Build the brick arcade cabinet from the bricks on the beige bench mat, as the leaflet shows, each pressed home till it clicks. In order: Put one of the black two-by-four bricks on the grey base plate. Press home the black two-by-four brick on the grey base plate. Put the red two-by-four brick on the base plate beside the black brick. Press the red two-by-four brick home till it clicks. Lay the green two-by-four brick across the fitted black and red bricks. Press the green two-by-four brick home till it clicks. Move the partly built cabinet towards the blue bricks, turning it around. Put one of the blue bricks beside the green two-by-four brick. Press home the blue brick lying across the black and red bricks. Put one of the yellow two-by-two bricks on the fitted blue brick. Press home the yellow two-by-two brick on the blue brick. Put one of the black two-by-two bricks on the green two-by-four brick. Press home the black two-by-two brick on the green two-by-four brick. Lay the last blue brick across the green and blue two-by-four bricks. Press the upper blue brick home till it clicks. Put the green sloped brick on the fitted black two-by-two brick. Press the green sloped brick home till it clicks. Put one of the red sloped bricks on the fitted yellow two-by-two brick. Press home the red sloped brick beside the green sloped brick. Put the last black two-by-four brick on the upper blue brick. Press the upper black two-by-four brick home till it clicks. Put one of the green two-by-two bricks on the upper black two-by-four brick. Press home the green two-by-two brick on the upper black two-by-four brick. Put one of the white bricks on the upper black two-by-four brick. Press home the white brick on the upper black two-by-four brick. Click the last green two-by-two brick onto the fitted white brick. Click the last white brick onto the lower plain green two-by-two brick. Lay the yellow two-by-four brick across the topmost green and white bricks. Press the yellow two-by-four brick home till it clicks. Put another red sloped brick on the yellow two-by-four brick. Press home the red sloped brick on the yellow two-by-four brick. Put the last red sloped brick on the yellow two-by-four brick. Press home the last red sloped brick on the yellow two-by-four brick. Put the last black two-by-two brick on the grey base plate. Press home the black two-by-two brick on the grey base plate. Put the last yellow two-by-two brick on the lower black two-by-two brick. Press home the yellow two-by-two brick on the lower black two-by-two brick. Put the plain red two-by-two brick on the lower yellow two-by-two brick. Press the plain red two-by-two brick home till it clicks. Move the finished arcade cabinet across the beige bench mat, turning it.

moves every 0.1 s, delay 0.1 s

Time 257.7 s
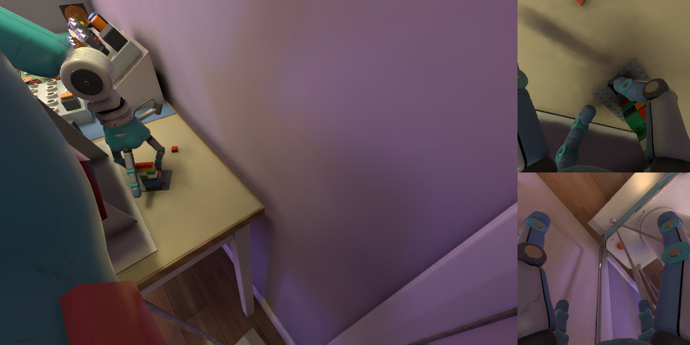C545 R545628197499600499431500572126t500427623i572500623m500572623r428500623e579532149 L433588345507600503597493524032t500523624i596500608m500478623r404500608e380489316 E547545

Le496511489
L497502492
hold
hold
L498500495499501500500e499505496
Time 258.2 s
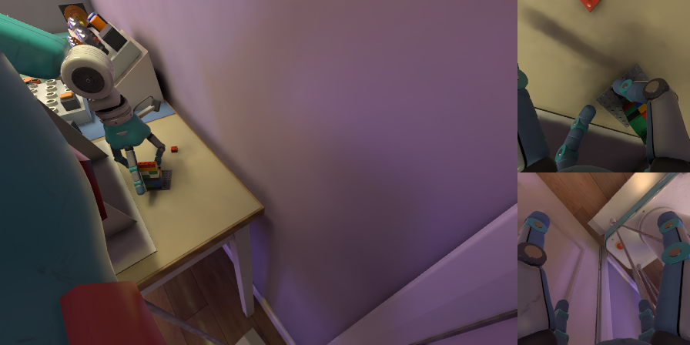C545 R545628196499600499431500572126t500427623i572500623m500572623r428500623e578532148 L433587346507600504596492527030t500522623i596500608m500478623r404500608e379491313 E547545

L500497500500503500500e499508494
L500497500500505500500e499508494
L499499498499507500500e499506495
L498500497498508500500
L498501498499509500500e499503497
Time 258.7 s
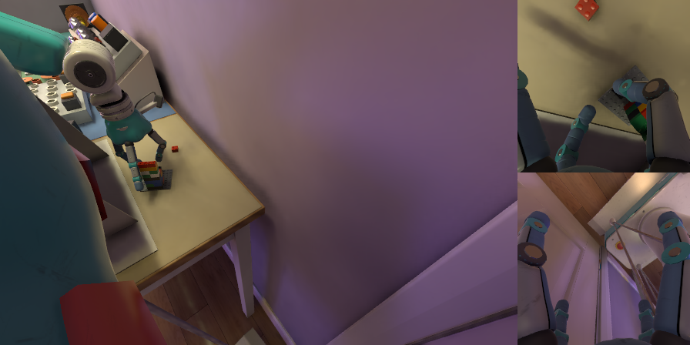C545 R545628197499600499431500572126t500427623i572500623m500572623r428500623e579532149 L433585347507600504598492518030t500522623i596500608m500478623r404500608e378493312 E547545

L497500500499511500500
L497500500499512500500
L497500503500514500500
L497500503500517500500
L498499503500518500500
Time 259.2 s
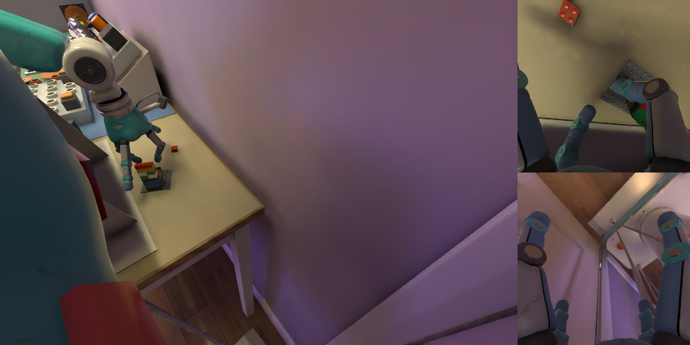C545 R545628197499600499431500572126t500427623i572500623m500572623r428500623e579532149 L433585348508600502600492495030t500522623i596500608m500478623r404500608e379491313 E547545

L501497504500519500500
L502498504500519500500
L501499504500518500500
L501499503500518500500
L501499503500518500500
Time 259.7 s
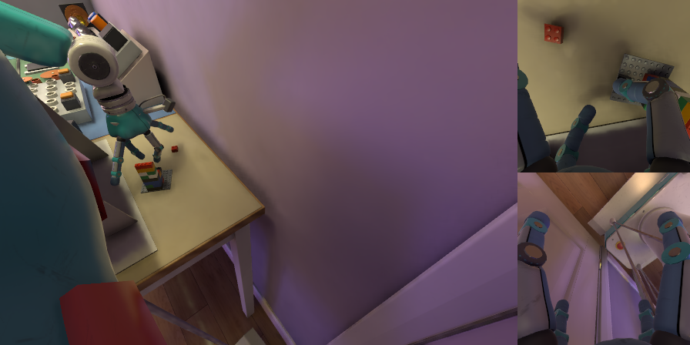C545 R545628197499600499431500572126t500427623i572500623m500572623r428500623e579532148 L433585350508600499592492461030t500522623i596500608m500478623r404500608e381489317 E547545

L501499502500516500500
L501499502500514500500
L501499501500508500500
hold
hold
